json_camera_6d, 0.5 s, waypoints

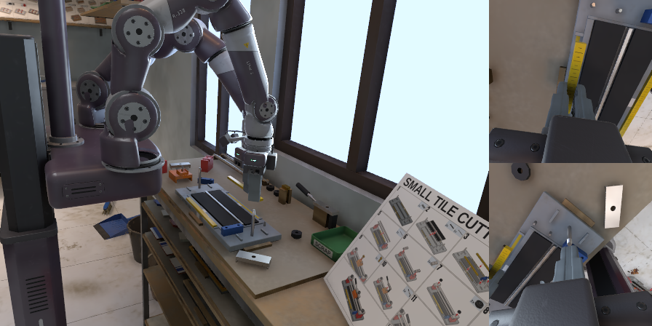R 25 83 907, -6 95 31, -20 29 -94, 0. L 17 73 1068, -6 95 30, -87 10 -49, 11. Base. Camera 497, 6 -95 -30
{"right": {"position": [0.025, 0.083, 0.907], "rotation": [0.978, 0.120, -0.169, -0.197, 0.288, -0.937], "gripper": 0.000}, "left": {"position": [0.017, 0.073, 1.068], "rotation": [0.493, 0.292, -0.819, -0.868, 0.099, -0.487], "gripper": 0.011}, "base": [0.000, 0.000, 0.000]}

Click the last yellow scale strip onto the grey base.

{"right": {"position": [0.025, 0.083, 0.907], "rotation": [0.978, 0.120, -0.169, -0.197, 0.288, -0.937], "gripper": 0.000}, "left": {"position": [0.013, 0.122, 1.085], "rotation": [0.493, 0.293, -0.819, -0.868, 0.099, -0.487], "gripper": 0.000}, "base": [0.000, 0.000, 0.000]}
